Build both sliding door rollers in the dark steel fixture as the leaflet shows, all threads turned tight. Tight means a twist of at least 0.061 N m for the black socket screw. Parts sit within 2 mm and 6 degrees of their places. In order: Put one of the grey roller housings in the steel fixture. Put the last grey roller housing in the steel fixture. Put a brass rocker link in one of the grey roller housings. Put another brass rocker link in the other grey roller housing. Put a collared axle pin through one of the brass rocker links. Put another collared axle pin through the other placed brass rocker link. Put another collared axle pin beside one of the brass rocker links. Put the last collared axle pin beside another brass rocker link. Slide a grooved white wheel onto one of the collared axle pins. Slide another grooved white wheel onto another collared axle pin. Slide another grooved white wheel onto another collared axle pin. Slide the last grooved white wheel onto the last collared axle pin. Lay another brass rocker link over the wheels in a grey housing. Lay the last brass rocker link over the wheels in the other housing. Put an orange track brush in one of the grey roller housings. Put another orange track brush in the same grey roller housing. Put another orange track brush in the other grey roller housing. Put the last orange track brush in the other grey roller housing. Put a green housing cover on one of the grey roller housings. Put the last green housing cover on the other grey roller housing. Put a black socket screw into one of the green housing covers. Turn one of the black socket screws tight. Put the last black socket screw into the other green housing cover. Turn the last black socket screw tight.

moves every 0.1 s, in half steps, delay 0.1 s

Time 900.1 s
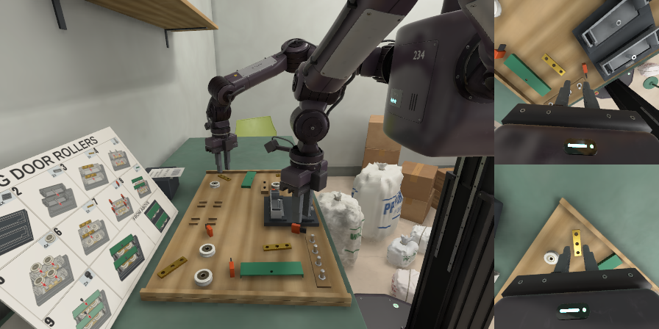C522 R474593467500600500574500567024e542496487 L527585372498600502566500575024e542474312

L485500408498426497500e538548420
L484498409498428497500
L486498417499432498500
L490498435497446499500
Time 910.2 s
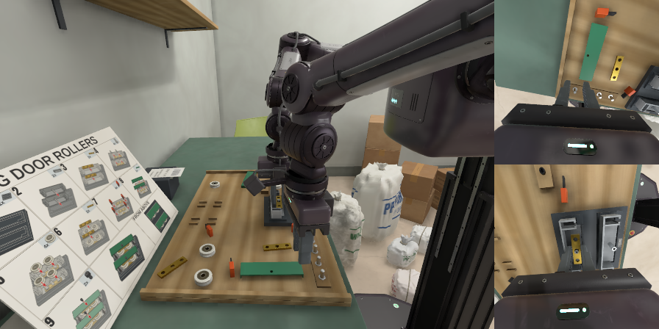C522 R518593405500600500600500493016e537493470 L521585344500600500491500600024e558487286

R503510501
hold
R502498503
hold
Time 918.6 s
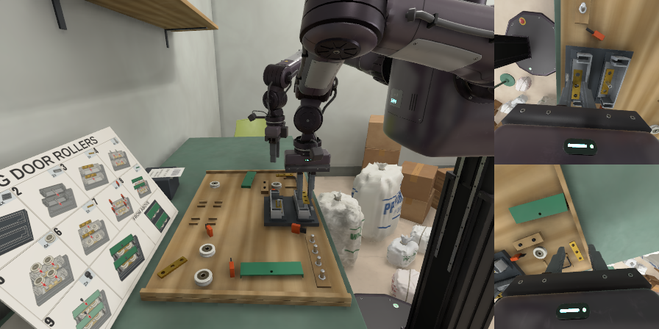C522 R522585472500600500532500595046e572488519 L536588404501600500400501507015e530488337

hold
R502498499
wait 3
L502502499501498502500
L502504499
L502504499
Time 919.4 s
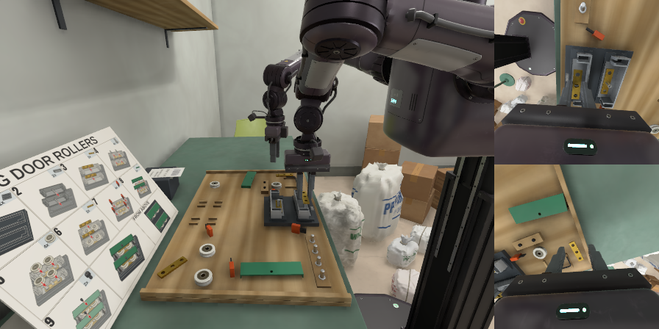C522 R522585473500600500532500595046e572488519 L536589404500600500400500506015e530489337

L502502499
L502502499
L503502498
L502502496
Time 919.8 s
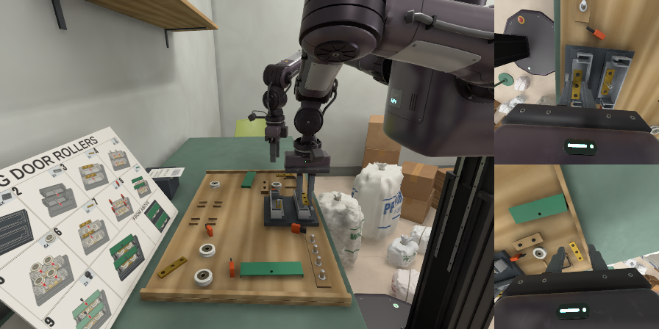C522 R522585473500600500532500595046e572488519 L536590404500600500400500506015e530489338

hold
L501502497
hold
hold
L501500497
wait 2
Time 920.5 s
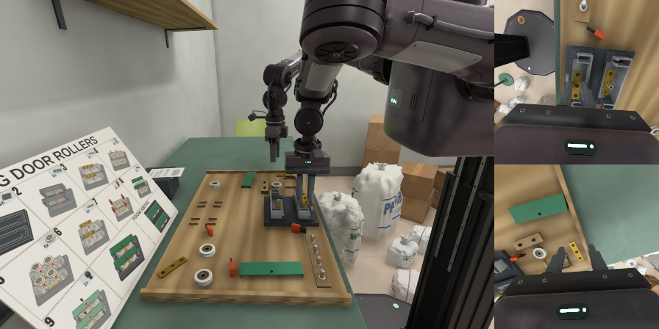C522 R522585473500600500532500595046e572488519 L536590404500600500400500506015e530489338

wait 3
L501498497
hold
hold
L503500498
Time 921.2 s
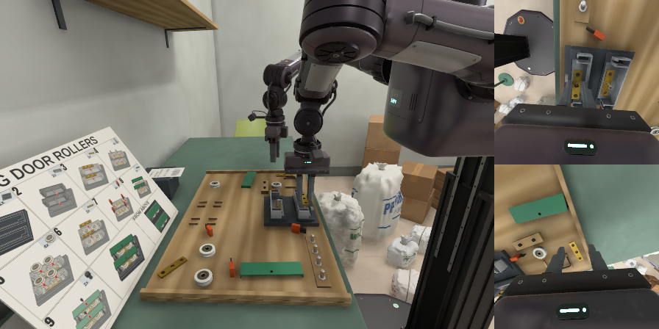C522 R522585473500600500532500595046e572488519 L536590404500600500400500506015e530489338

hold
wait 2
L502510499
L502522499
L502524499
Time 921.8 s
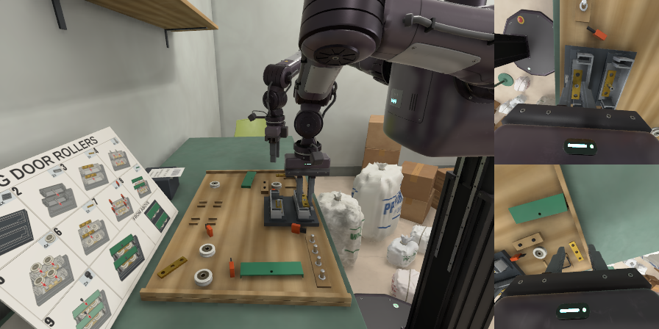C522 R522585473500600500532500595046e572488519 L536592404500600500400500506016e530490338

L502518499
L502510499
hold
L503498498
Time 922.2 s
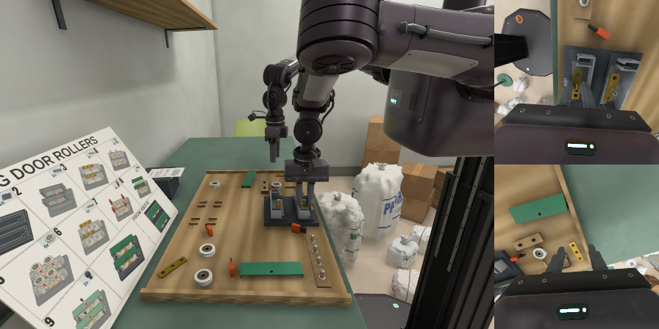C522 R522585473500600500532500595046e572488519 L536596404500600500400500506016e529493339

hold
L501498497500500500510
L501498497500500500503
hold
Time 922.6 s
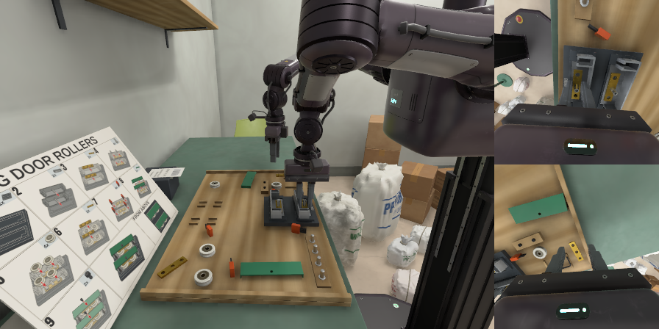C522 R522585473500600500532500595046e572488519 L536595404500600500400500506015e529493339

hold
hold
L502500499
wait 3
L503480498
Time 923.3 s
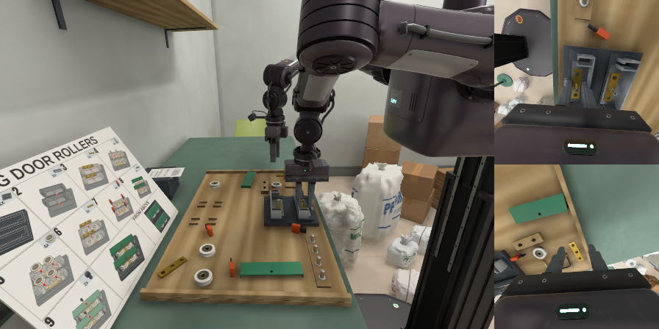C522 R522585473500600500532500595046e572488519 L536595404500600500400500506018e529493339

L502462496
L501452483
L499454465
L498470433e517476436
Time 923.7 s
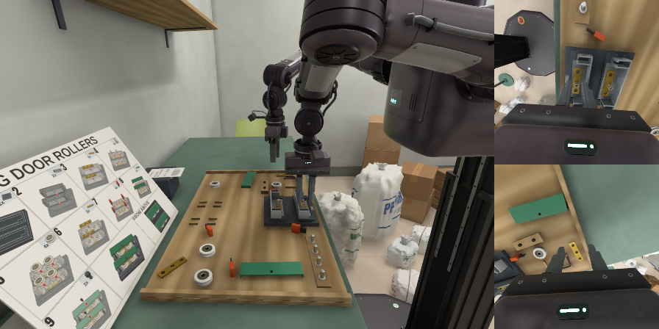C522 R522585473500600500532500595046e572488519 L536589403500600500400500506018e530489336

L497490401e525486411
L497500389e534494399
L495502390
L497502396
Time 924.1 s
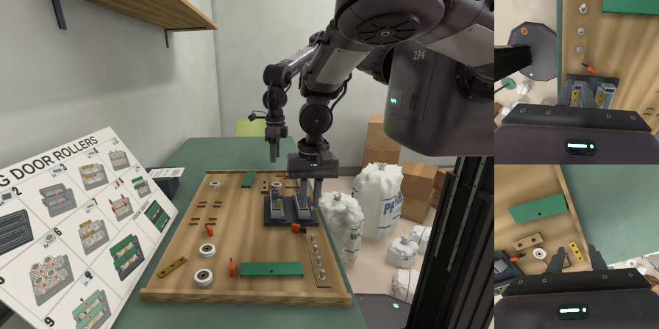C522 R522585472500600500532500595046e572488519 L535585384500600500400500506018e536485317

L499504407
L499514434
L498526463
L499530484
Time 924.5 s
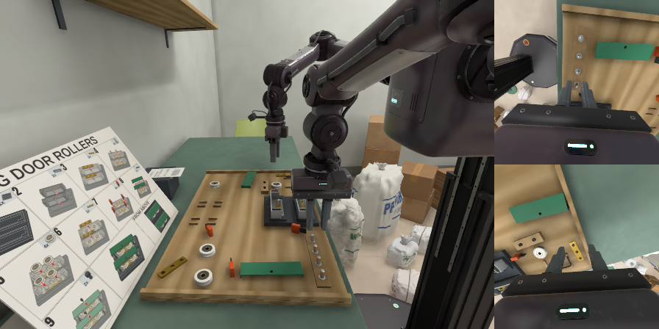C522 R522585472500600500532500595046e572488519 L534587364500600501400500506018e546488298

L500528496
L502516499
hold
L504500500
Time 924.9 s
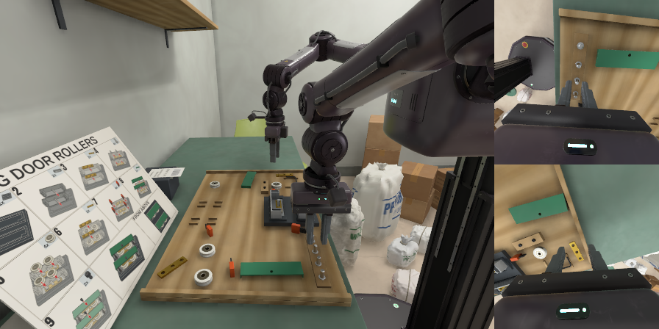C522 R522585472500600500532500595046e572488519 L533593362500600500400500506018e546491297

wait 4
L502498499
hold
hold
hold
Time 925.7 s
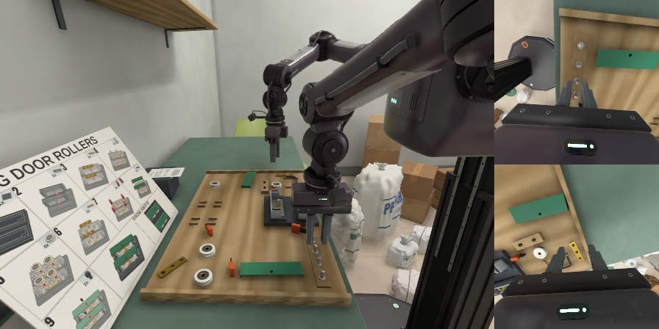C522 R522585472500600500532500595046e572488519 L534593362500600500400500506018e546491297

L500510500
L498520501e490504514
L500524500
L500520500
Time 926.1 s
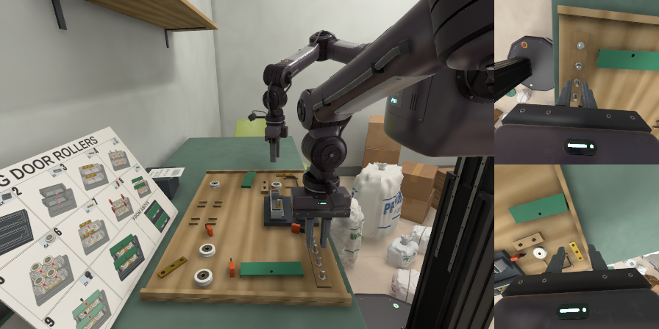C522 R522585472500600500532500595046e572488519 L533596363500600500400500506018e545491298

hold
L503502498
L502500499500500500482
hold
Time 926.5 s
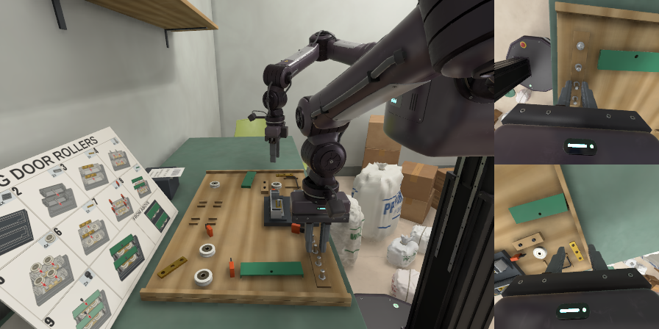C522 R522585472500600500532500595046e572488519 L533598362500600500400500506018e544493299

hold
hold
hold
hold
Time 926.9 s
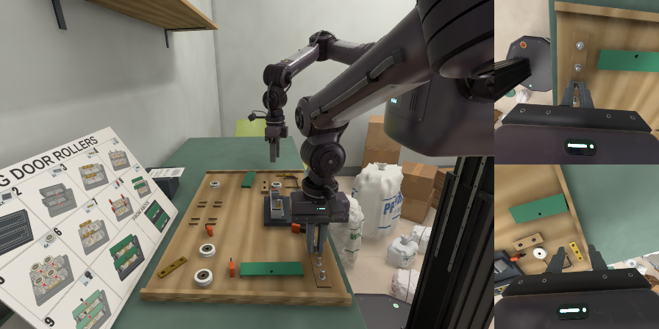C522 R522585472500600500532500595046e572488519 L533598363500600500400500506007e544493299

hold
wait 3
L502480499
L501458502
L498438515
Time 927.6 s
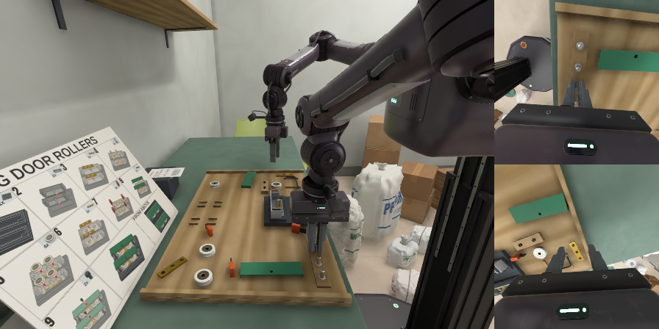C522 R522585472500600500532500595046e572488519 L533596363500600500400500506006e545492299

L489432535
L475454562e469472557
L464484586e452484586
L460498595e452494598
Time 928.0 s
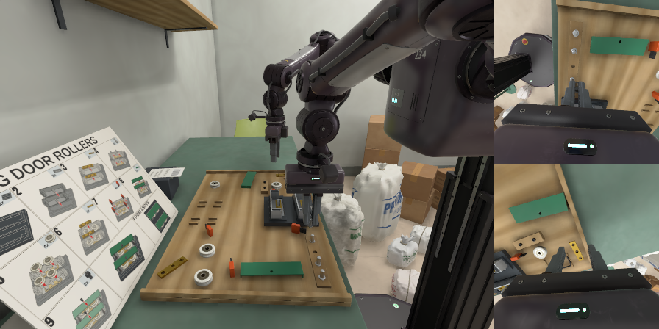C522 R522585472500600500532500595046e572488519 L530584370500600500400500506006e542486304

L462500594
L467500587
L471504575
L480512550
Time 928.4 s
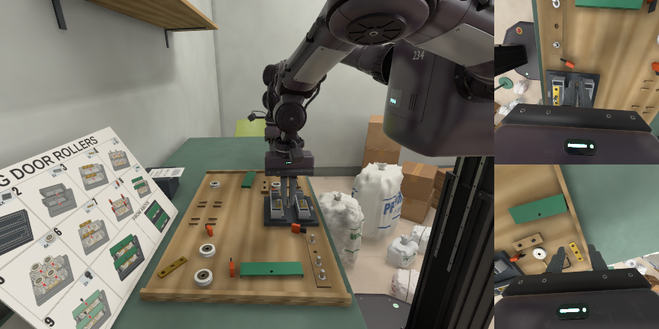C522 R522585473500600500532500595046e572488519 L521584392501600499400501506006e533485325

L488520526
L496524509
L501524502
L502514499
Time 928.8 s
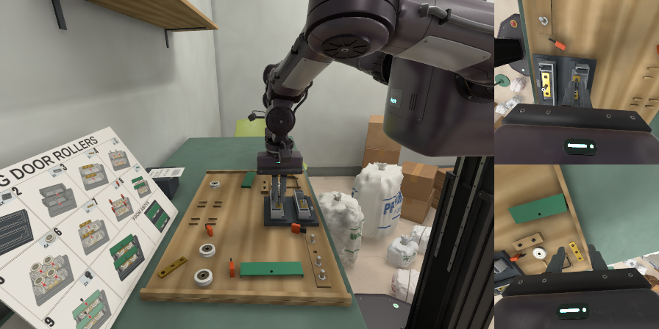C522 R522585473500600500532500595046e572488519 L518588399500600500400500506006e531489333

hold
hold
hold
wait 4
L503506498
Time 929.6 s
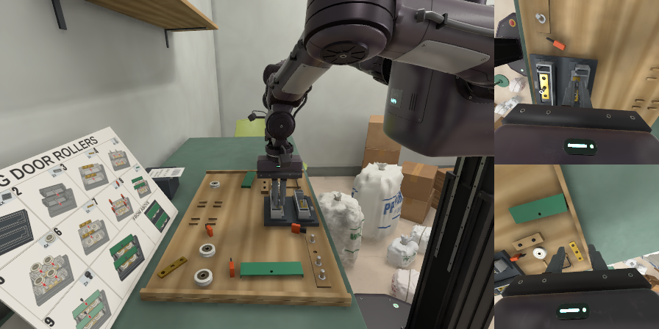C522 R522585473500600500532500595046e572488519 L517590400500600500400500506006e530490334

L503514498
L502514499
L502510499
L502506499
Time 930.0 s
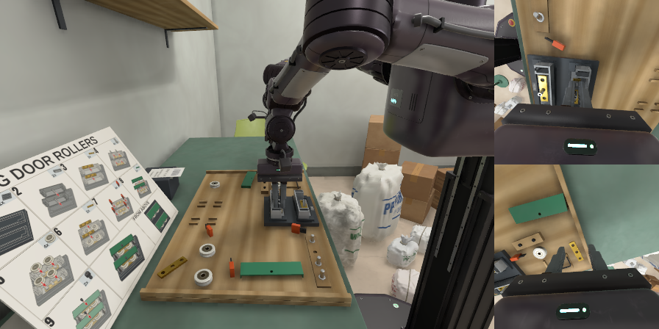C522 R522585473500600500532500595046e572488519 L518593400500600500400500506006e530491334

hold
hold
L503498498500500500510
L503498498500500500507
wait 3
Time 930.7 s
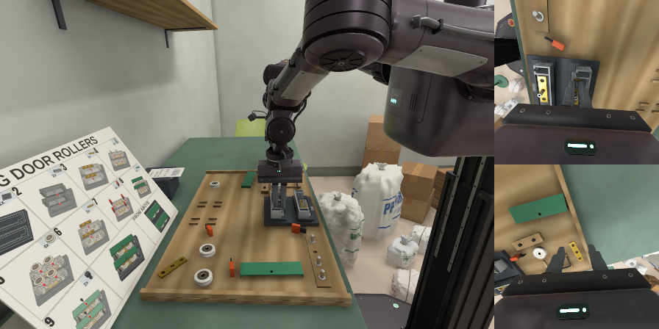C522 R522585473500600500532500595046e572488519 L518593400500600500400500506008e530492334

hold
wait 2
L501482497
L503464493e506476494
L510460470
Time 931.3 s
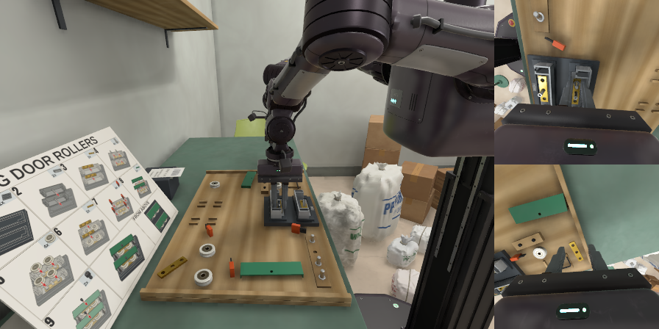C522 R522585473500600500532500595046e572488519 L518592400500600500400500506013e530491334

L518466442500500500505
L523480415
L527494399
L528500393e541494406
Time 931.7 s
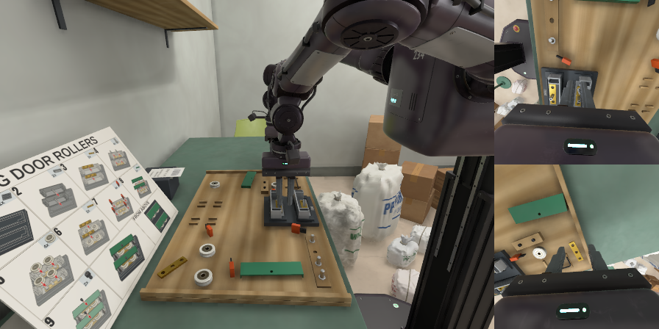C522 R522585473500600500532500595046e572488519 L521585388500600500400500506013e534486322

L531500394
L529498395
L529498395
L529502399
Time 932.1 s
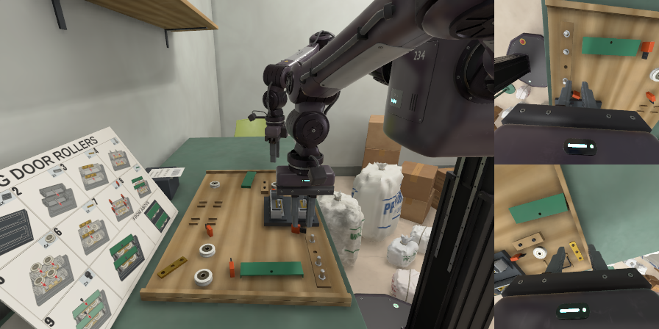C522 R522585472500600500532500595046e572488519 L527585365500600500400500506018e546486299

L525508411e567514433
L517516440
L510524468
L505530485
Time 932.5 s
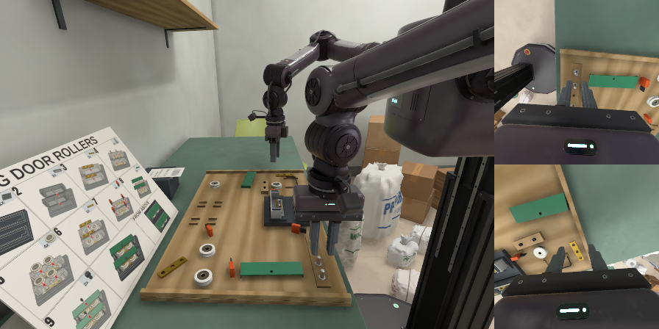C522 R522585472500600500532500595046e572488519 L532587346500600500400500506018e560490284

L502528496
L503516501
L503504501
hold
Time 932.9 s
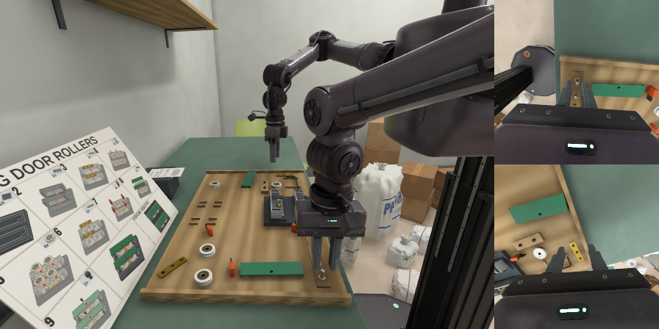C522 R522585472500600500532500595046e572488519 L533593344500600500400500506018e560492283

hold
hold
hold
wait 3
L500510500
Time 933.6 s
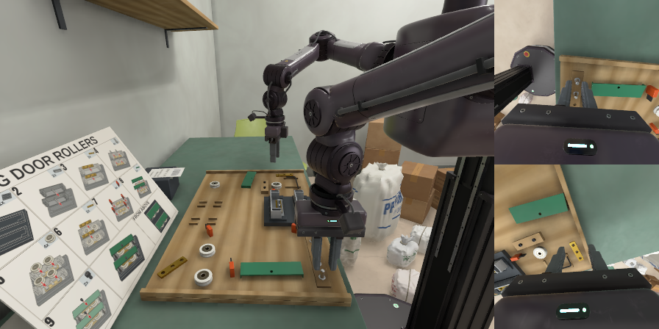C522 R522585472500600500532500595046e572488519 L533593344500600500400500506018e560492284

L498520501
L500522500e492522503
L503520501e494522501
L503512501e496512500
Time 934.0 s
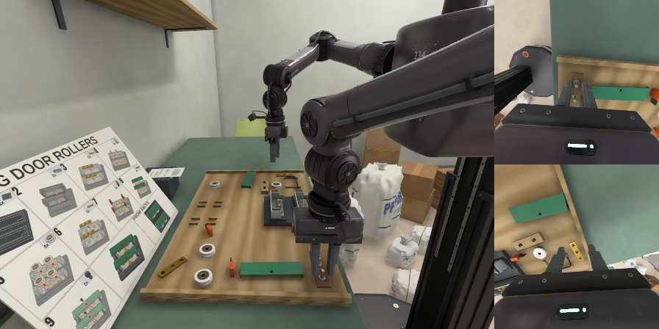C522 R522585472500600500532500595046e572488519 L532597345501600500400501506018e559495284

hold
hold
L502498499500500500482
hold
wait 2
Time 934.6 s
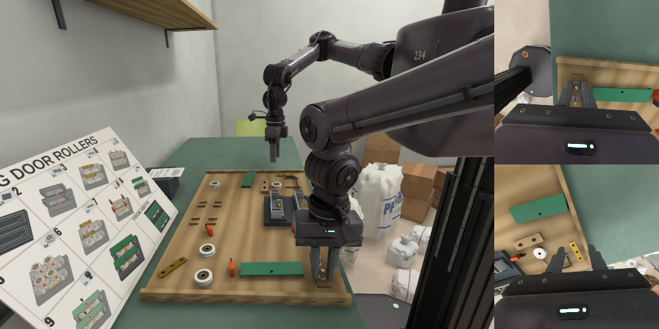C522 R522585472500600500532500595046e572488519 L532598345500600500400500506018e559496284

hold
hold
hold
hold
L502480499
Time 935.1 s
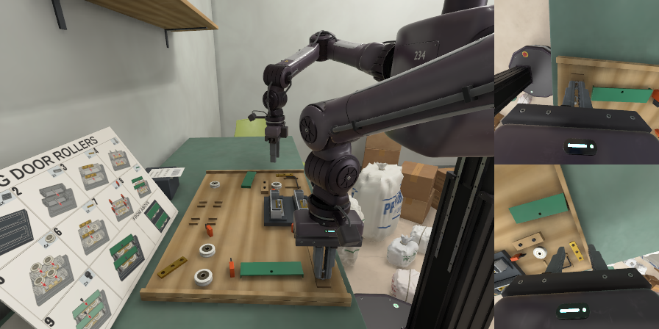C522 R522585472500600500532500595046e572488519 L532598345500600500400500506007e559496284

L502456503
L505438520
L505432542
L507454571e448462553
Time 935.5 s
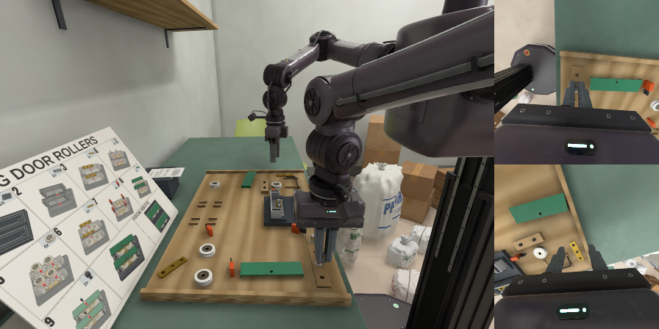C522 R522585472500600500532500595046e572488519 L533587348500600500400500506006e560494284

L508486596
L507498606
L508500608
L510500607
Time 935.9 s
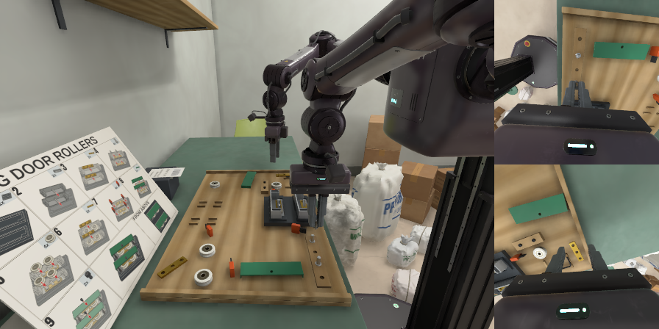C522 R522585473500600500532500595046e572488518 L533584369500600499400501506006e545488299

L511500604e450496602
L509500598e461496597
L507502587
L505512558
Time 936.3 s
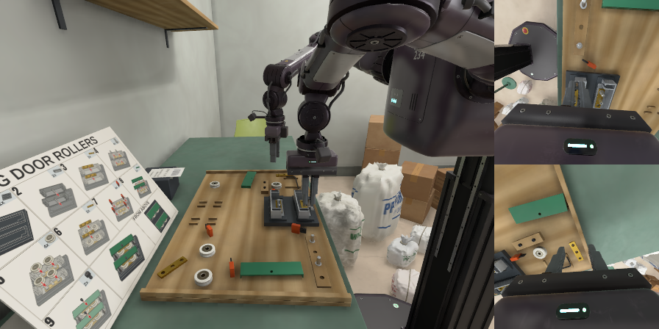C522 R522585473500600500532500595046e572488519 L535584392500600499400501506006e534487322

L504522528
L502524511
L503524501
L502514499
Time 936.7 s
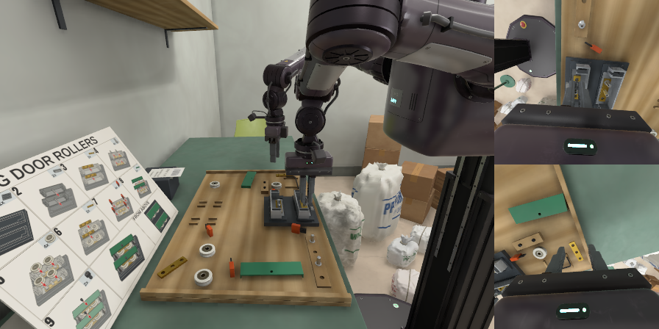C522 R522585472500600500532500595046e572488518 L535589398501600500400501506006e531490331

hold
hold
hold
hold
hold
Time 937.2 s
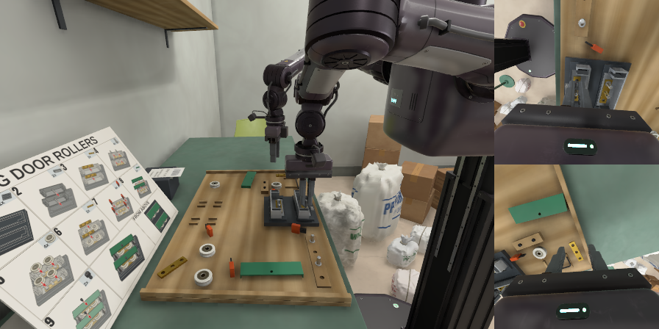C522 R522585473500600500532500595046e572488519 L535590399500600500400500506006e530491332

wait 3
L501506497
L501514497
L501514497
L501510497
